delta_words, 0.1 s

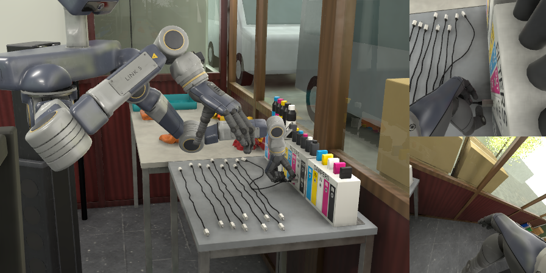R 40 297 984, 0 100 0, 95 0 -32, 96, tips 15 -12 123, 21 106 124, 4 106 125, -13 107 122, -28 104 102. L 317 654 1658, 53 81 -23, 49 -52 -70, 7, tips 18 -31 106, 18 -63 108, 7 -43 74, -10 -41 65, -22 -40 59. Base. Camera 692, 0 28 96, 100 0 0

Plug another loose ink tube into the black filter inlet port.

R right 0 L left 14 up 13 near 3 tipaway 1 cw 2 tipright 1 close 1t500500500i500500500m500500500r500500500l501500501 B500500500
